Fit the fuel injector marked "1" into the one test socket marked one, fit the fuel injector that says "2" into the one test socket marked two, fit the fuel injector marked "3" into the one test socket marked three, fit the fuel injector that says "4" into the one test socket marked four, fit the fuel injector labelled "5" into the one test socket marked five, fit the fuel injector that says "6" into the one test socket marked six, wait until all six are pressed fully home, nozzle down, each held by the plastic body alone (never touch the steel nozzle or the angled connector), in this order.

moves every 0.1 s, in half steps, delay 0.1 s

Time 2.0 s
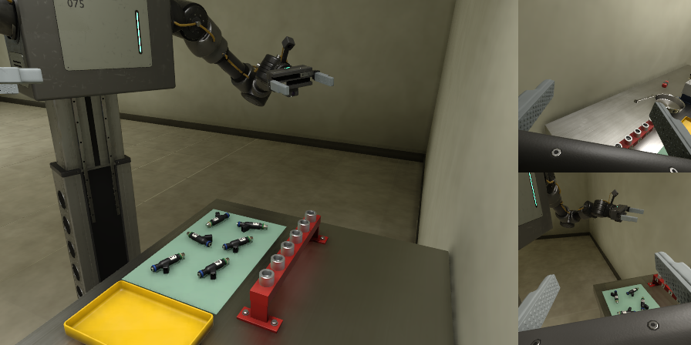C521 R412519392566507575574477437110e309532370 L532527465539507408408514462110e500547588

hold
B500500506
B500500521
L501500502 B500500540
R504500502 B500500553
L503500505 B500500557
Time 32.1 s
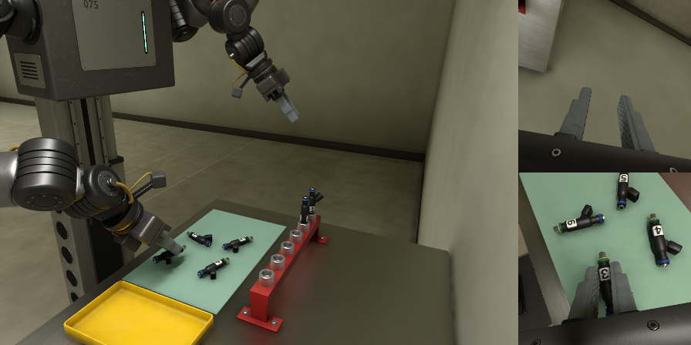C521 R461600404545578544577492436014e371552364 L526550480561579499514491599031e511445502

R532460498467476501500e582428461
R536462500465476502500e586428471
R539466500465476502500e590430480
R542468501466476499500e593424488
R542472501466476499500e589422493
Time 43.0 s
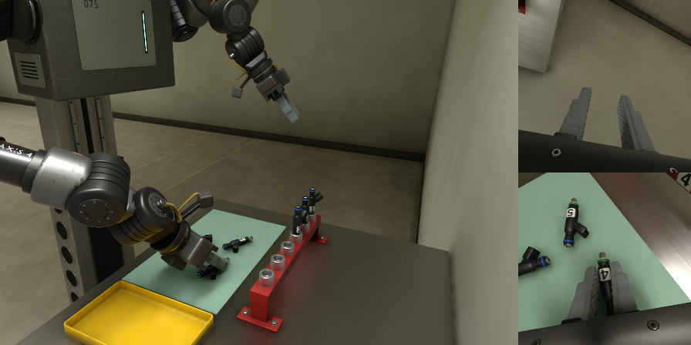C521 R483606401549572549571500430014e394528354 L526550480561579499514491599031e510445501

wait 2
R500492500496496501500
R500486500488492501500
R503476501480486499500
R503472501474482501500
R504468499469478501500
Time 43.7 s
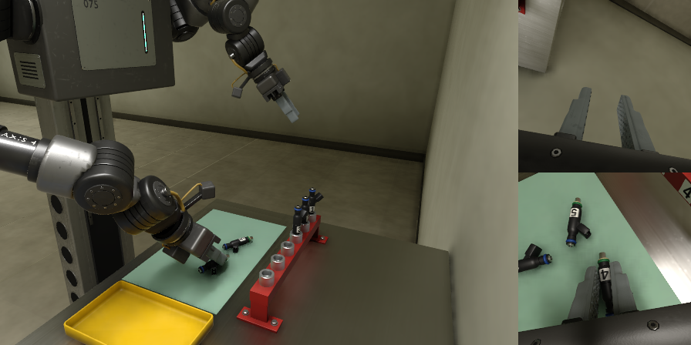C521 R483604400547575546574495433014e396525353 L526550480561579499514491599031e510445501

R509466499467476501500
R512466499467476501500
R513468498467476501500
R515470497465476502500
R517470496465476502500
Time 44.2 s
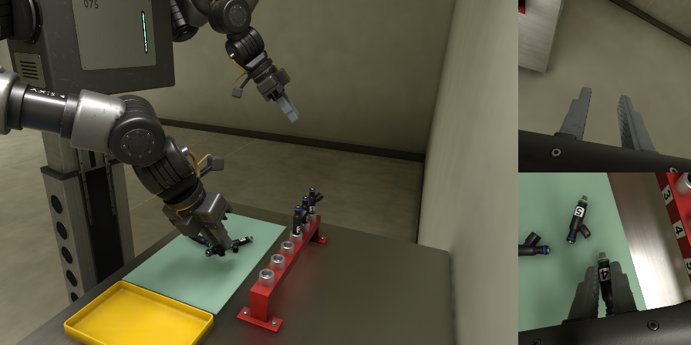C521 R486595400538587531587478455014e406515353 L526550480561579499514491599031e510445501

R518470498465476502500
R519472497467478501500
R521474495466478499500
R523474494466476499500
R524476496465476502500
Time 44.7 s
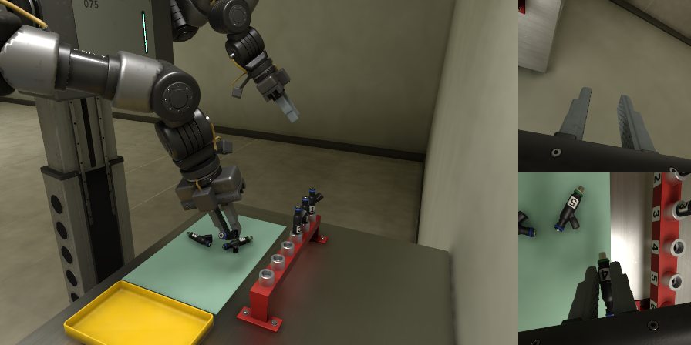C521 R491588399534593511593468482014e418504358 L526550480561579499514491599031e510445501

R525478495465476502500
R528478495464476500500
R528480495466476499500
R527482494467478501500
R529484493467478501500
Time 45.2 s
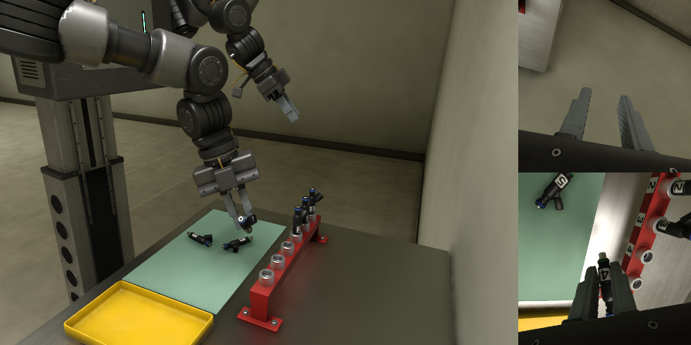C521 R498583398534594490594467512014e431495366 L526550480561579499514491599031e510445501

R530484494464476500500
R530486494464476500500
R532488493464476500500
R532490493467478501500
R533492492466476499500
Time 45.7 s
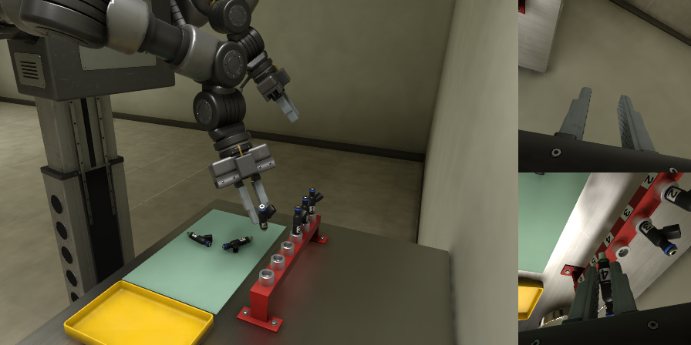C521 R505579396538588470589475539014e441490377 L526550480561579499514491599031e510445501

R532496493466476499500
R532500493466476499500
R533504495467478501500
R527508497467478501500
R519512497471480500500
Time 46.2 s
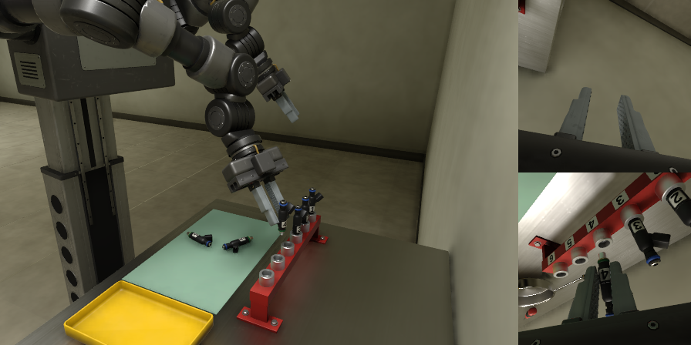C521 R513579394545577454578490561014e448490388 L526550480561579499514491599031e510445501

R511514498478484500500
R503512498484490498500
R500506500492494498500
hold
hold
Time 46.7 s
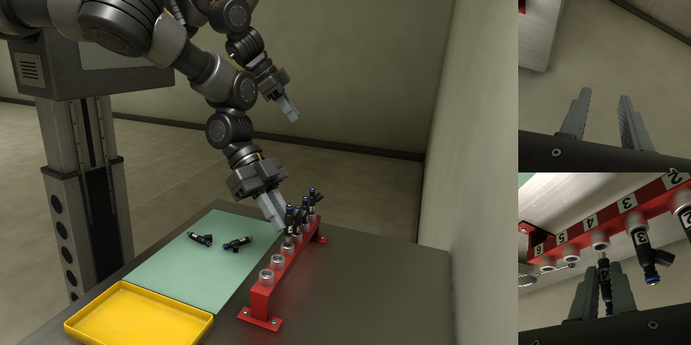C521 R515582394551569449572500570014e451493393 L526550480561579499514491599031e510445501

hold
R500508500498500501500
R500516500
R498522501
R500520500500502500500
R500520500
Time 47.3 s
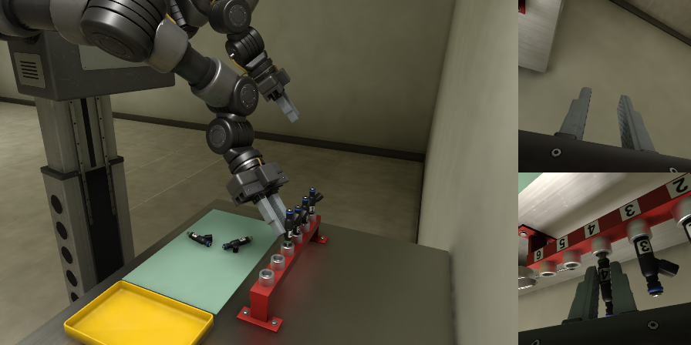C521 R515585394550569448572500570014e452495394 L526550480561579499514491599031e510445501

R500520500
R498526501504500502500
R500528500
R500530500505500504500
R498534501504498507500
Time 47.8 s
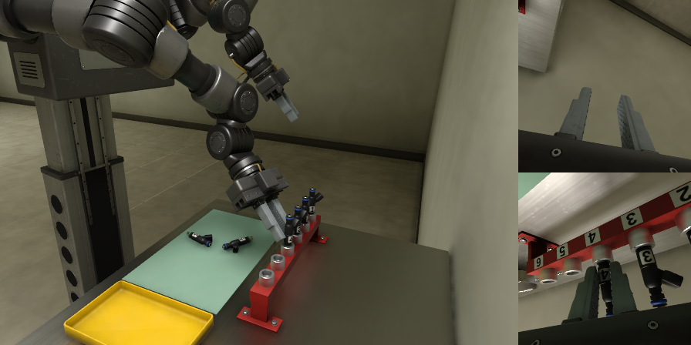C521 R516587394551568447572500569014e452497395 L525550481561579499514491599031e510445501

R498534501
hold
R500526500506500506500
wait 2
R500518500502500503500
R500508500500500500500
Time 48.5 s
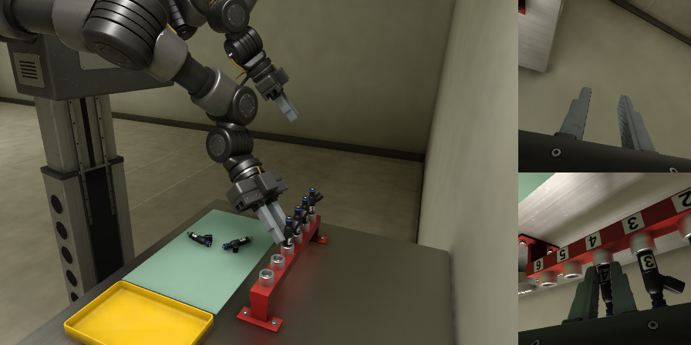C521 R515588394551568447572500569014e452499395 L525549481561579498514491599031e510445501

R500502500
R500498500
hold
R500500500501500502517
R500500500500500500500
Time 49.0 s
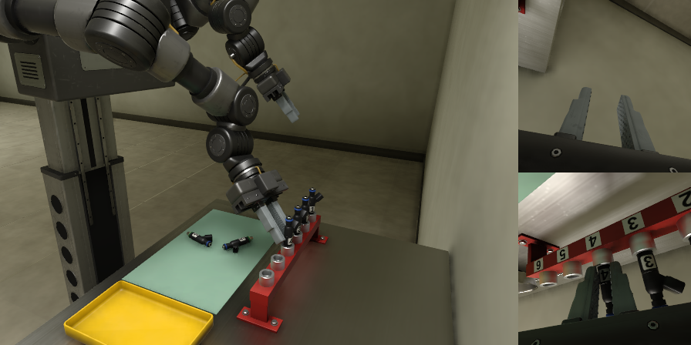C521 R515588394551568447572500569014e452498395 L526550480561579499514491599031e510445501

hold
hold
hold
hold
R490488509
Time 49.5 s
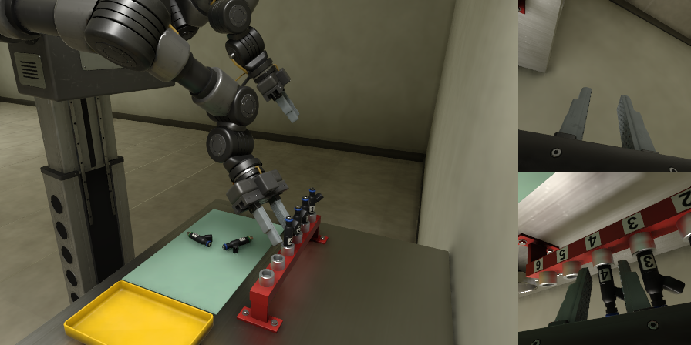C521 R516589394551568447572500569031e452498395 L526550480561579499514491599031e510445501

R482478517
R483476518504504499500
R486484515512508499500
R487488513518514498500
R486490515525518498500
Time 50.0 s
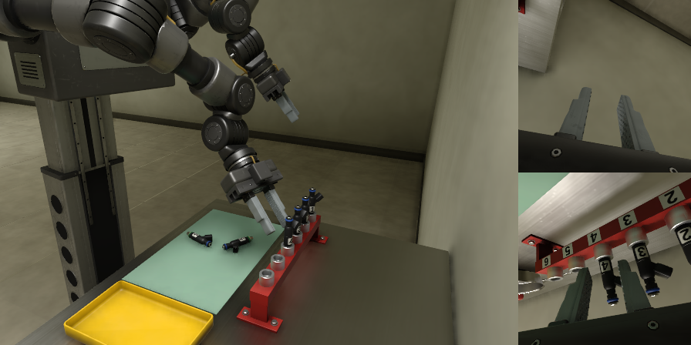C521 R512584397549570449574496567031e452495395 L526550480561579499514491599031e510445501

R485490517529522497500
R487490516531524496500
R486494519534524496500
R485496520534526496500
R485498520534526496500
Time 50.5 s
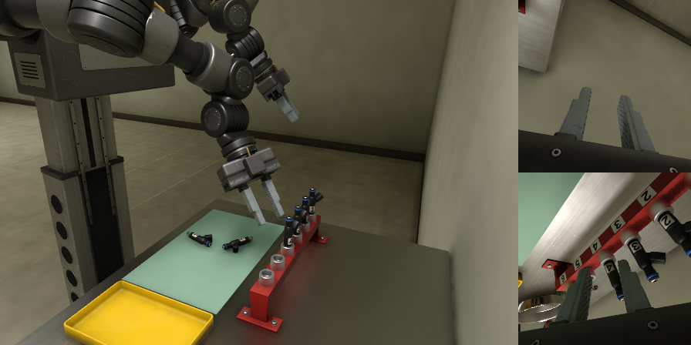C521 R509582402543581460585479548031e449494389 L526550480561579499514491599031e510445501

R483500518534524496500
R485500517534524496500
R483500518533524495500
R485502520533524495500
R485504520534524496500
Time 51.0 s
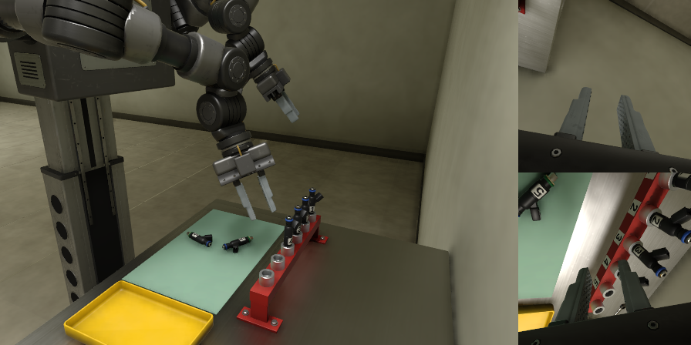C521 R505582406538589475592466521031e444495381 L526550480561579499514491599031e510445501

R485504520534524496500
R485504517532524498500
R486504519534524496500
R485506520534524496500
R485506517533526495500
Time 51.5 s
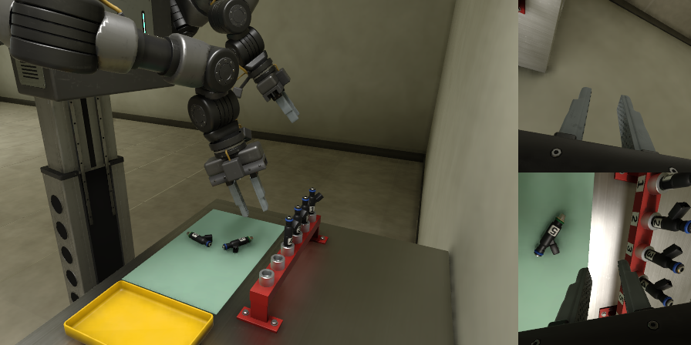C521 R501583411537593494592462490031e437499373 L526550480561579499514491599031e510445501

R485508520533526495500
R486508519534524496500
R486510519534524496500
R487510516534524496500
R485512517533524495500
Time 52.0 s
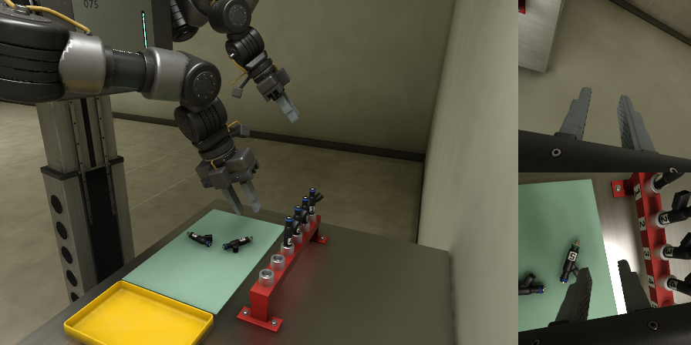C521 R497585416541591511585466460031e428507366 L526550480561579499514491599031e510445501

R485512517533524495500
R488514518533524495500
R490516517534524496500
R490518514534524496500
R491518511534524496500
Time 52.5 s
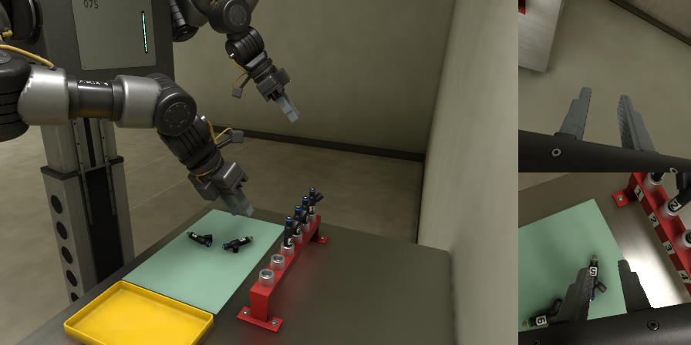C521 R494589420548584527573479435031e417518361 L526550480561579499514491599031e510445501

R492520510533524495500
R494518506531524496500
R495518503528522495500
R499512503522516497500
R498510501515512497500
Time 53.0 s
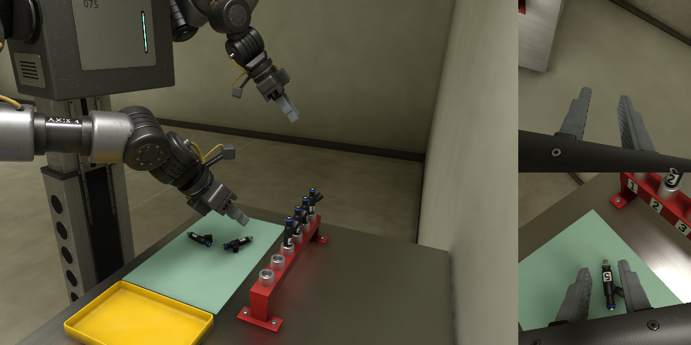C521 R493593421556575537560495420031e405529359 L526550480561579499514491599031e510445501

R501504502508506497500
hold
hold
hold
R503522501
R505542504
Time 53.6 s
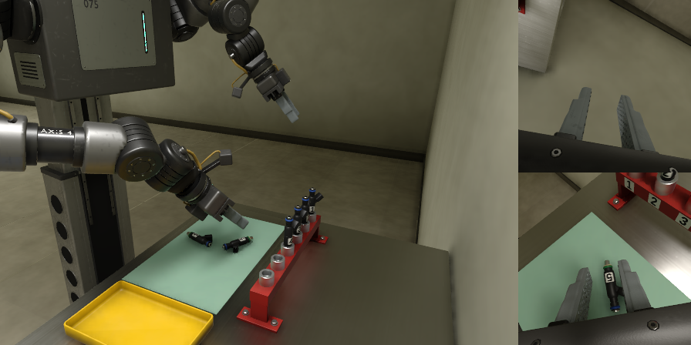C521 R493594422559571539555500417031e402532359 L526550480561579499514491599031e510445501

R506552506
R506544506
R504534502
R501522502
R501510502
